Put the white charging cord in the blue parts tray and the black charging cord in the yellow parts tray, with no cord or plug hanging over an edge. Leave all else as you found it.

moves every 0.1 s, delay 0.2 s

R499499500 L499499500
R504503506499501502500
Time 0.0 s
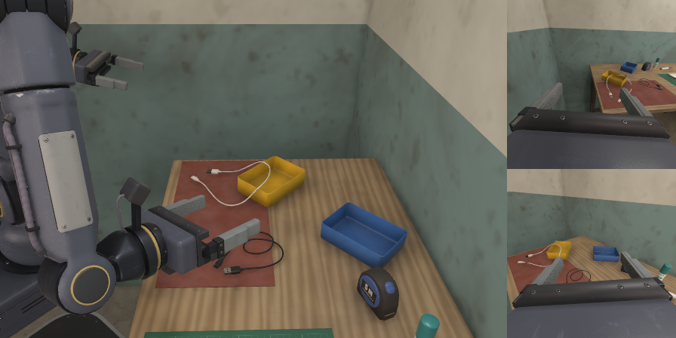C533 R486600373569515570572484432110e434521363 L420594501598519490489505401110e323520485

R512508517496502506500
R518511525494503510500 L499500500
R520512529493504512500
R522514531493504513500
R524516533492505514500
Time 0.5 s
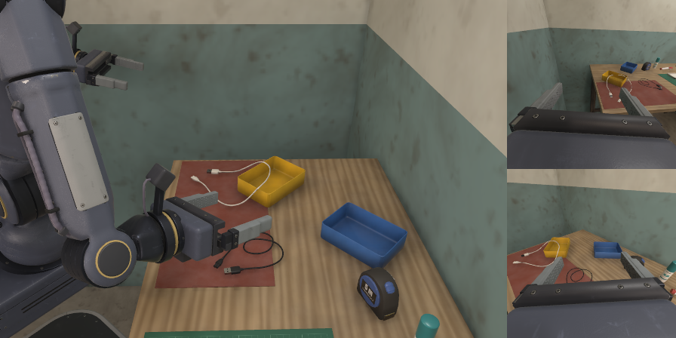C533 R492603380570526567571487431110e431518366 L420594501598519490489505401110e323519485

R526517536491505515500
R527518538490506515500
R527518540491506516500
R525517539491507516500
R521516539492508515500
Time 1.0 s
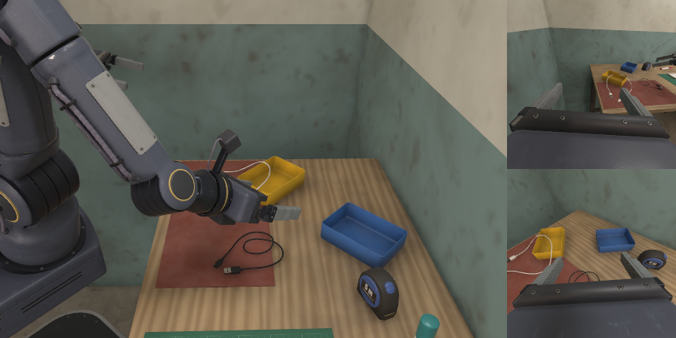C533 R505612399565552556568494427110e425516370 L420594501598519490489505401110e323520485

R515514537493509513500
R509511535494511511500
R503508531496512509500
R496507530497513508500
R490505530498515506500
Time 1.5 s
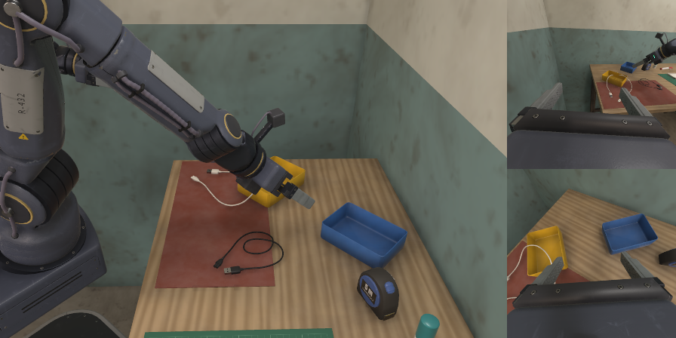C533 R514620416558571540558500418110e434519368 L420594501598519490489505401110e323520485

R486503530499517504500
R482502529499519504500
R479503529499519504500e520506518
R478503528500519503500
R477502528500519503500
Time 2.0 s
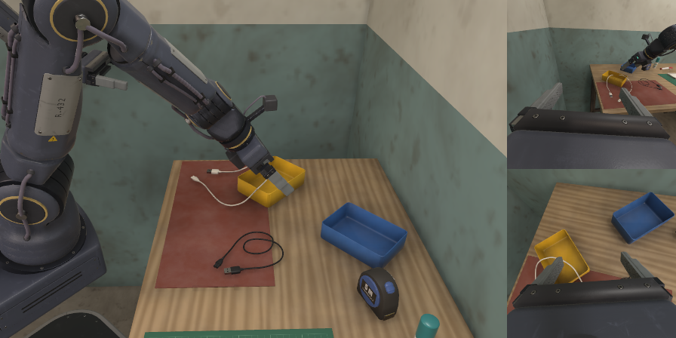C533 R507623433558579519530502405110e443522372 L420594501598519490489505401110e323519485

R477501527499519503500
R476501528499519503500
R477502527499518503500
R479502525500517503500
R481502522500516503500
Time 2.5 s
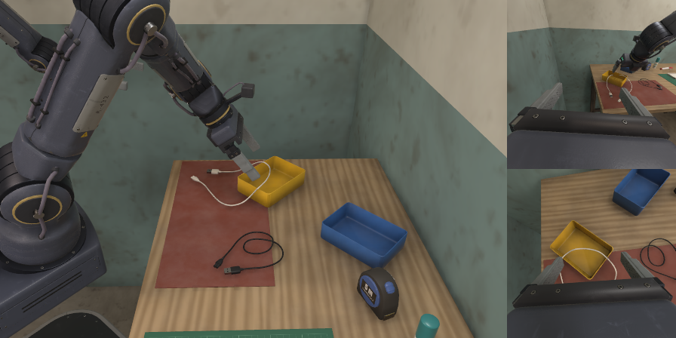C533 R496624448557582499496501400110e454527385 L420594501598519490489505401110e323519485

R482501520500514502500
R483501519500513502500
R486501515500511502500
R492501508
hold
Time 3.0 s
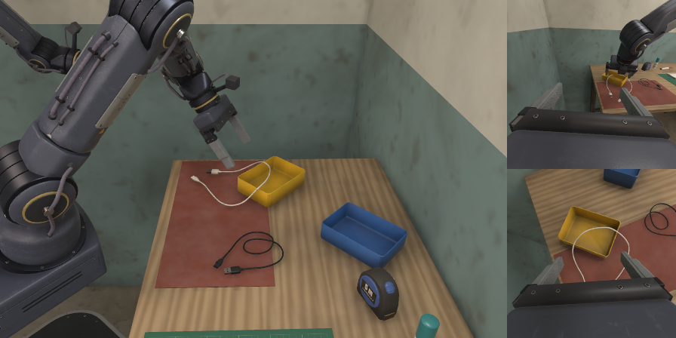C533 R487625458551585486472500404110e459532401 L420594501598519490489505401110e323519485

hold
hold
R507511497497504501500
R514523495495508502500
R515530494495509502500e517524518
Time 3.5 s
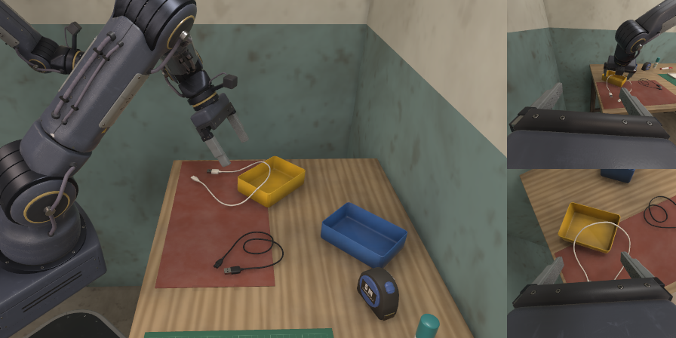C533 R485625460549585483467500406110e460534404 L420594501598519490489505401110e323519485

R512528494496507501500
R507523496498504501500
R503517497
R498510495500499500500
R493505491500497500500
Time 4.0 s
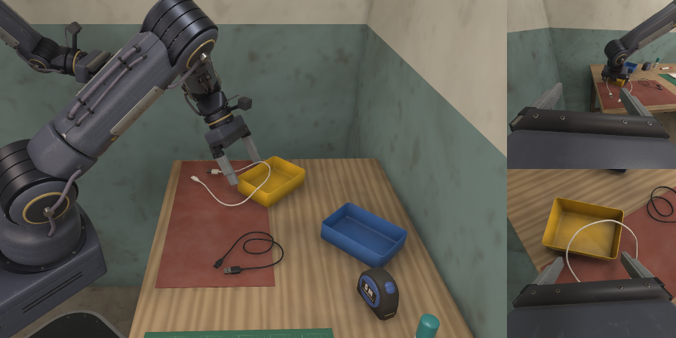C533 R492639458544585471456492411110e466543411 L420594501598519490489505401110e322520484

R490501488500496500500
R487500485500495500500
R484500484500495500500
R483499485500495500500
R485500488501496500500
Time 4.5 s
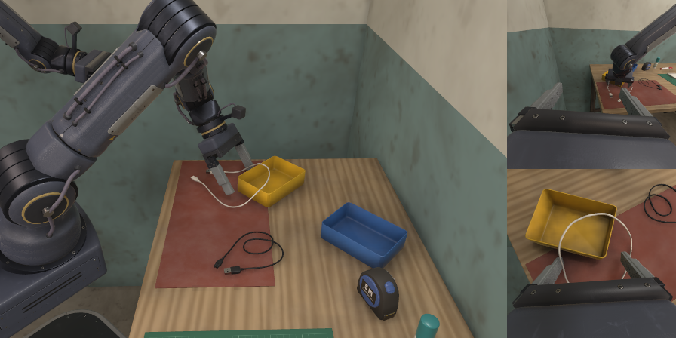C533 R487641453546585473462492408110e466542409 L420594501598519490489505401110e322520484

R487501490502496500500
R492503494503498499500
R496503497504499498500
R499503499504500498500
R500503499504500499500
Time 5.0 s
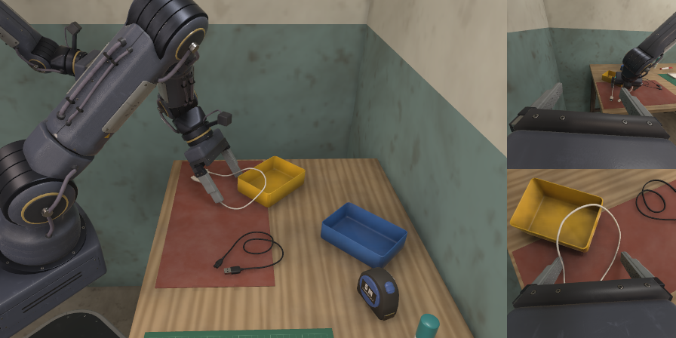C533 R481642448548585479467495406110e464538405 L420594501598519490489505401110e322520485

R500504499
R499504499
hold
R499502500500500500500
hold
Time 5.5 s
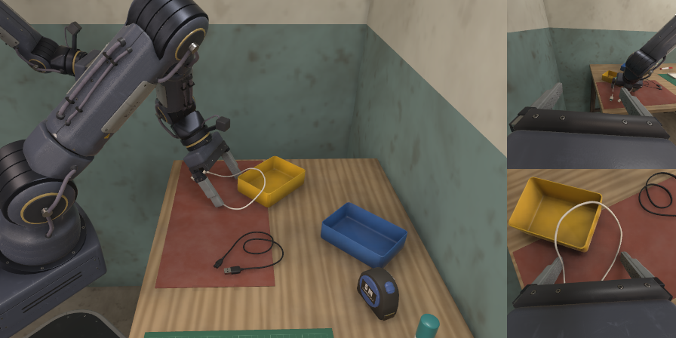C533 R482644448550585483467500406110e464538404 L420594501598519490489505401110e322520485

hold
R500502499500500500460
R500502499500500500460
R500502499500500501460
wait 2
R500502498500500500460
R499502497500500500490
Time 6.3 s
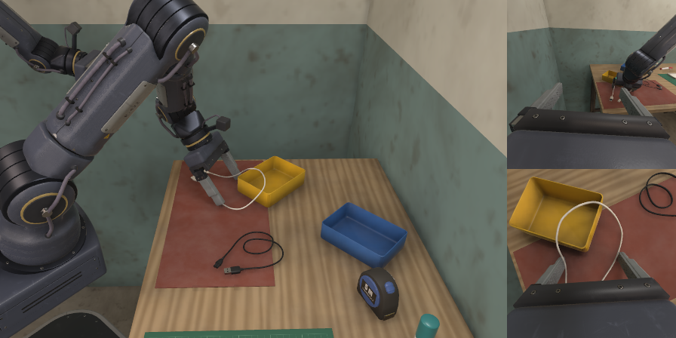C533 R482644448549585482467500406101e464538405 L420594501598519490489505401110e322520485

R500502498500500500490
R500502499500500500490
R500502499500500500490
R500502499500500500490
R500502499500500500490
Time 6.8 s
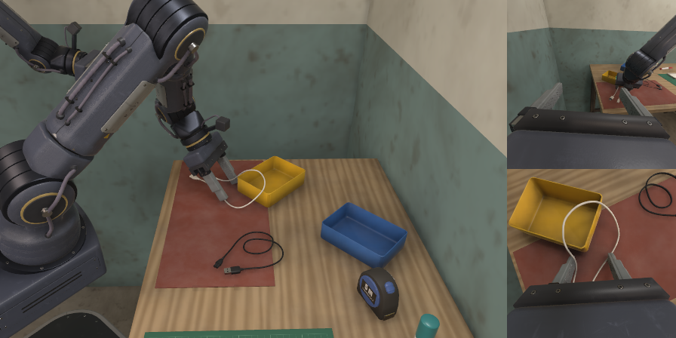C533 R482644448550585482467500406061e464538405 L420594501598519490489505401110e322520485

R500502499500500500490
R500502498500500500490
R500502499500500501490
R501502499500500501490
R500502499500500500490
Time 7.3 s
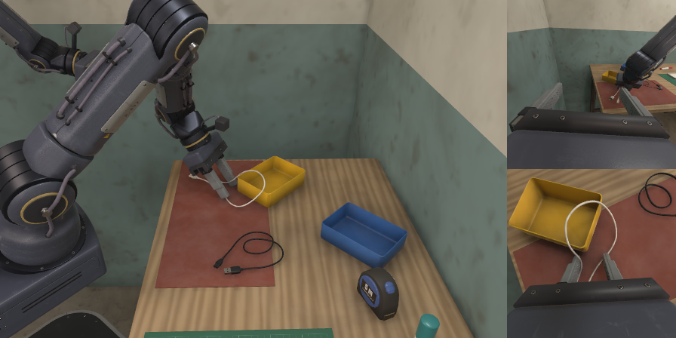C533 R481644448550585482467500406042e464538405 L420594501598519490489505401110e322520485

R500502498500500500490
R500502498500500500490
R501502499500500500490
R501502499500500500490
R501502499500500500493
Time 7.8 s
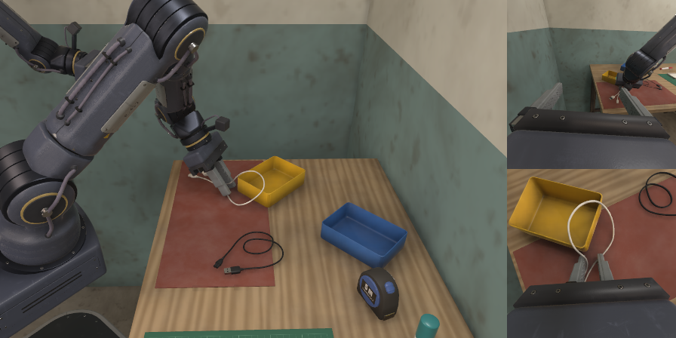C533 R481644448550585482467500406016e464538405 L420594501598519490489505401110e322520485

R501502498500500500494
hold
R501502498500500500495
hold
hold
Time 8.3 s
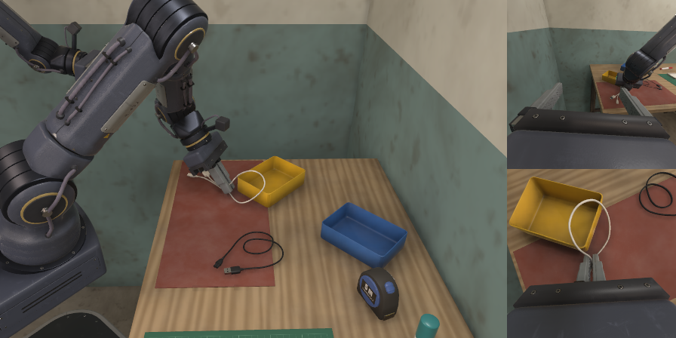C533 R481644448550585483467500406005e464538405 L420594501598519490489505401110e322520485

hold
hold
hold
R501492498
R502481498
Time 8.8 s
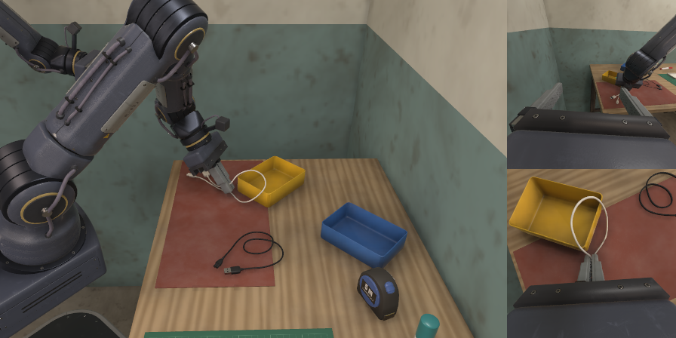C533 R481644448550585483467500405002e464538405 L420594501598519490489505401110e322520485

R503470497500501500500
R504463496e488484480
R507457495500502499500e485483476
R510453494500503499500e482483476
R511452492499503499500e481484477
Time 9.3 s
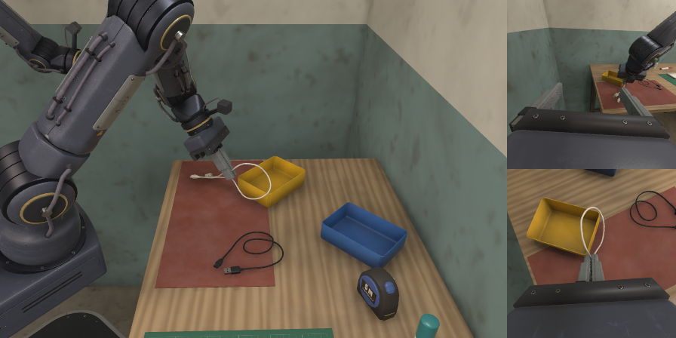C533 R483634447549585482467500406002e460532398 L420594501598519490489505401110e322519485

R513452491499503499500
R517456488499503498500
R521464486499503499500
R527474482500503499500
R533481479500504499500
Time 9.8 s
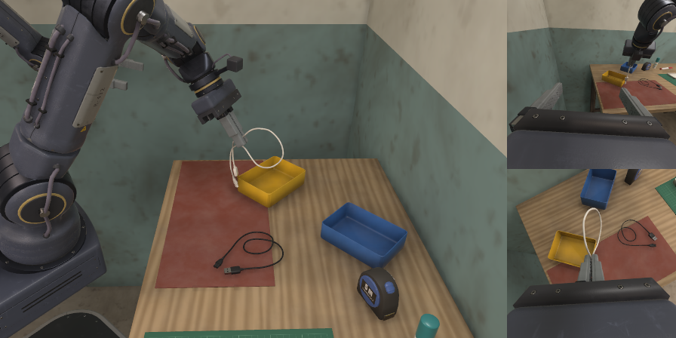C533 R490608442550584479462500408002e450524386 L420594501598519490489505401110e323519485

R537489476499503498500
R540493474499503498500
R542495473500503499500
R542495473500503499500
R543496473500503499500
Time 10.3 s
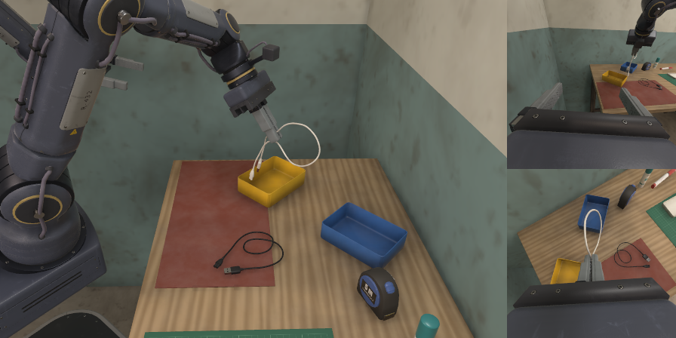C533 R507601432550583475457499410002e447523381 L420594501598519490489505401110e323519485

R542496473500502498500
R543497472499503498500
R542497474
R540497475500503499500e516512498
R536496477500503499500
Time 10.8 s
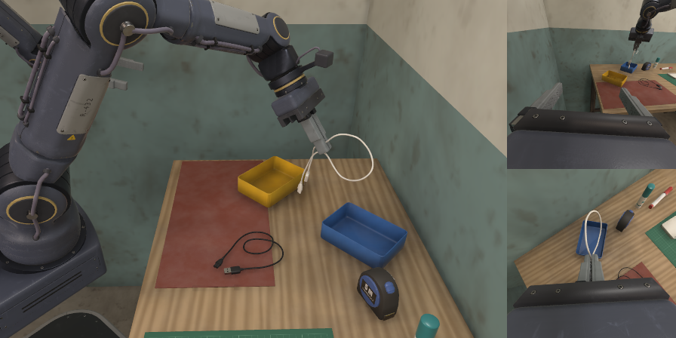C533 R532600417550582472452499413002e451525379 L420594501598519490489505401110e323519485

R532496479
R527497483499501498500
R516498489
R505498496500501499500
hold
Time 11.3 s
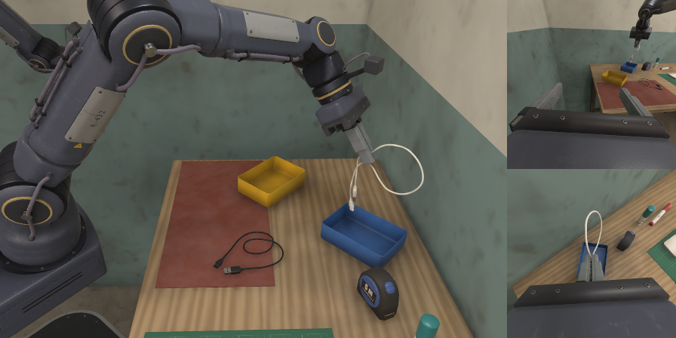C533 R549599407550581470449499414002e458531379 L420594501598519490489505401110e322520485

hold
hold
hold
R498498499
hold
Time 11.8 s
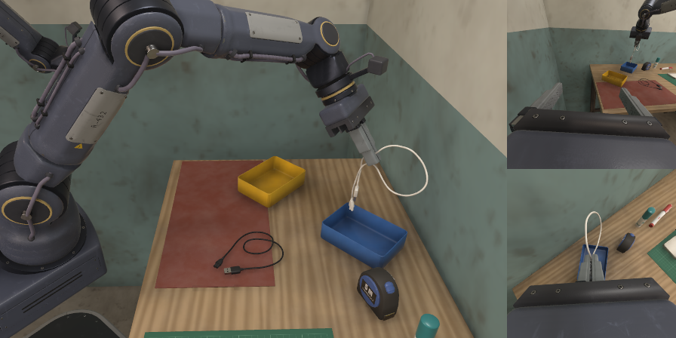C533 R549598407550581469448500415002e459531379 L420594501598519490489505401110e322520485

hold
R498499500
hold
hold
hold
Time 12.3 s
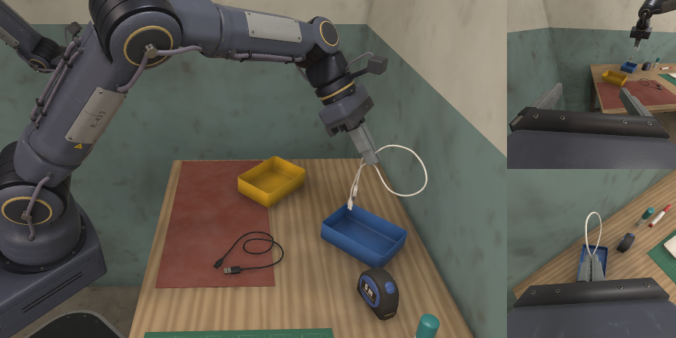C533 R549598407550581469448500415002e459531379 L420594501598519490489505401110e322520485

R504507494500502500500
R509517488500505500500
R514524484500507500500
R515526484500508499500
R511527486500508499500
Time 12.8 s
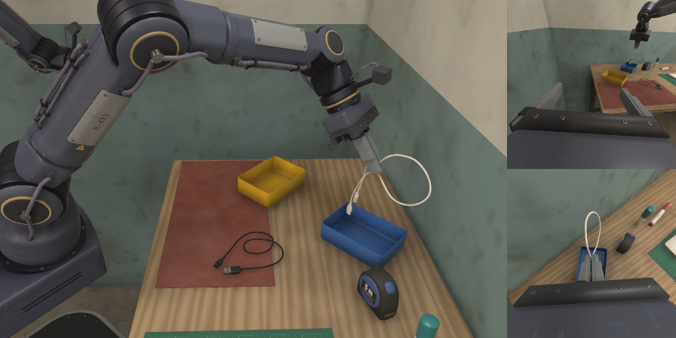C533 R551602405549581468445500416002e461533379 L420594501598519490489505401110e322520485

R505526491500507500500
R496524500500505500500
R489522508500503500500
R483520514
R482518516501500501500
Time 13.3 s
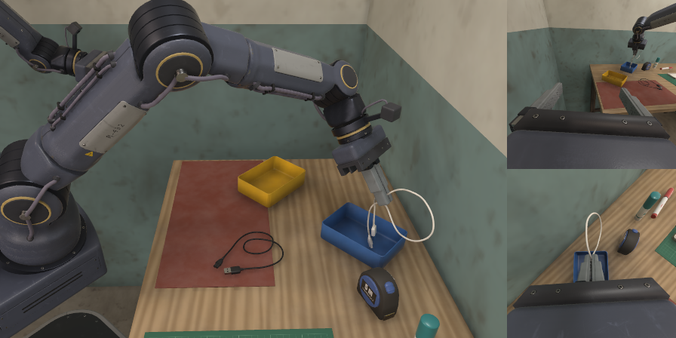C533 R555616400544581462435500424002e468539382 L420594501598519490489505401110e322520485

R482518516501500502500
R482518514501500503500
R484518512501500505500
R488517510501500507500
R491518508500501510500
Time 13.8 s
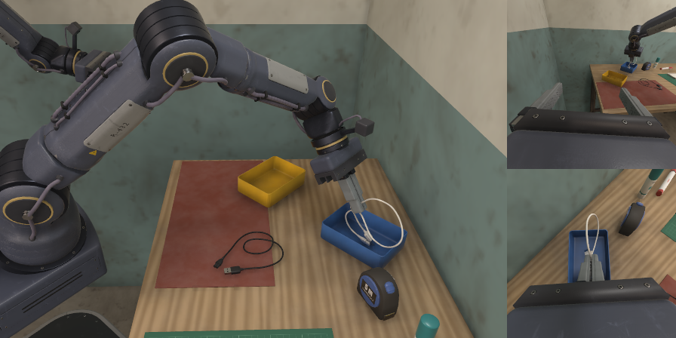C533 R546627408542583462434498425002e469540385 L420594501598519490489505401110e322520485

R494517507499501510500
R496517506498501510500
R497516505498501509500
R498513504497501508500
R498510503498500507500
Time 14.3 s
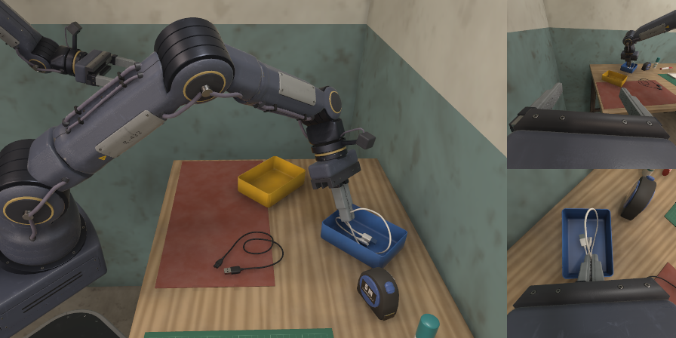C533 R543635412528588461435488425002e474547389 L420594501598519490489505401110e322520485

R498506502
R498502500499500501500
hold
R499499500500500500500
hold
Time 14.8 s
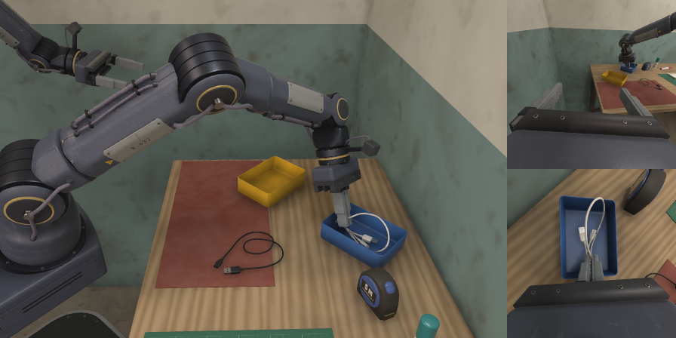C533 R542640413519588458436479426002e478553392 L420594501598519490489505401110e322520485

hold
hold
hold
hold
hold
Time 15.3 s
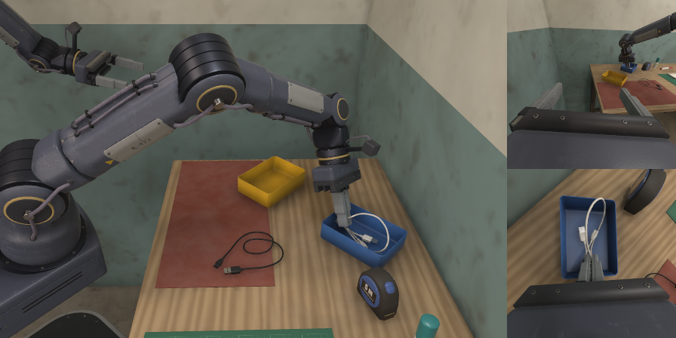C533 R543640413519589458436479426002e478553392 L420594501598519490489505401110e322520485

hold
hold
hold
hold
R500500501503501505500
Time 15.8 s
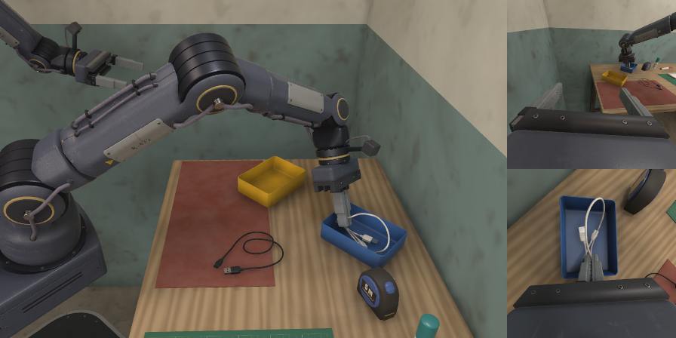C533 R543640413519589458436479426002e478553392 L420594501598519490489505401110e322520485

R501501502506503510500
R502502502508504512500
R501502502508503511529
R500501501505502507500
R500500500
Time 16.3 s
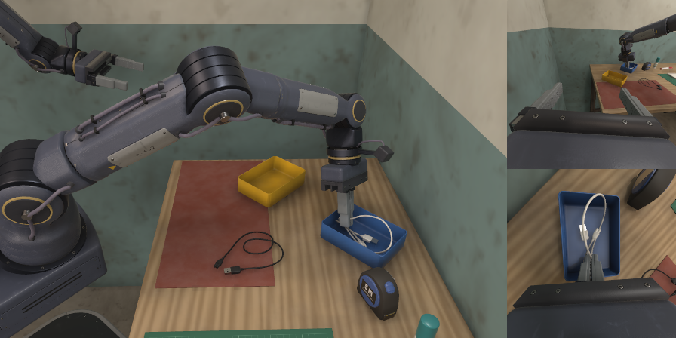C533 R543641414506593465436477427002e480557391 L420594501598519490489505401110e322520485

R500499500500500500500
hold
R499499500
R499497500
R499489501500498495500
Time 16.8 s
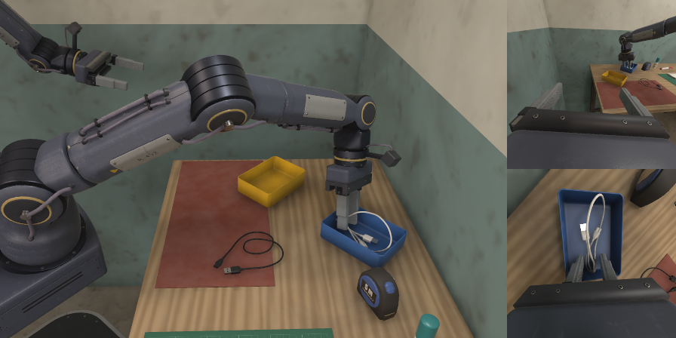C533 R544641414501595467436476427031e482560391 L420594501598519490489505401110e322520485

R499480502500496491500
R497473503500494487500
R496470502501492486511
R491473500501490487500
R486480497501488489530
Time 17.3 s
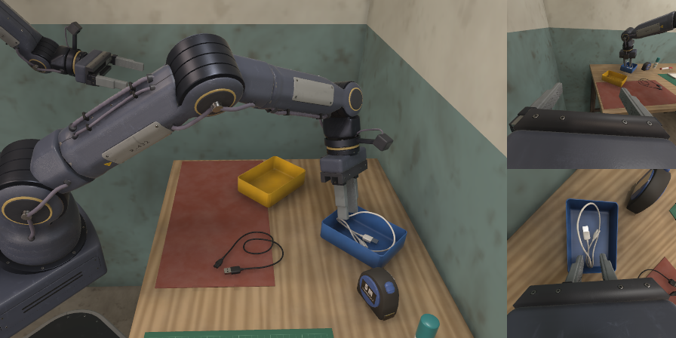C533 R544635415513594468438483424031e478552389 L420594501598519490489505401110e322520485

R480488494501485491500
R476493491501483492537
R472496490500482494500
R471498490500482495527
R471498490501482495500
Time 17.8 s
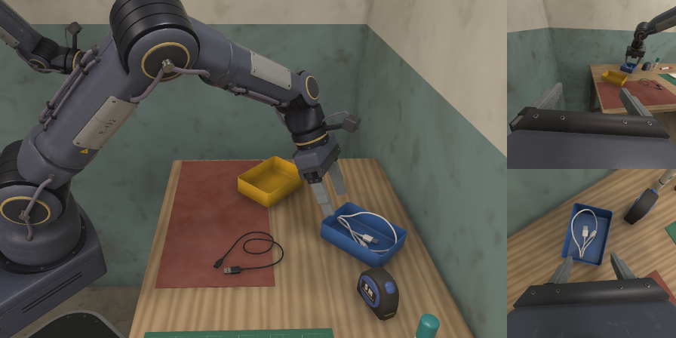C533 R535626412540589477458496409079e464536379 L420594501598519490489505401110e322520485

R471498489501482495516
R470499490500482495500
R469499490500481496500
R469499490501481497500
R468499489501481497500
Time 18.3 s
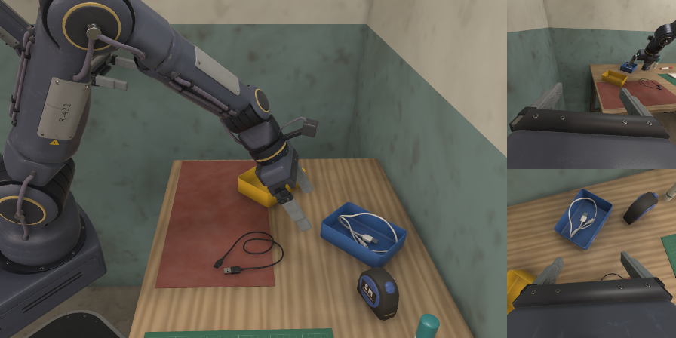C533 R522625408552585491486498401110e448525372 L420594501598519490489505401110e323520485

R468499490501481498500
R468499490501482498500
R471499491501483498500
R473501492500485499500
R478500493500487499500
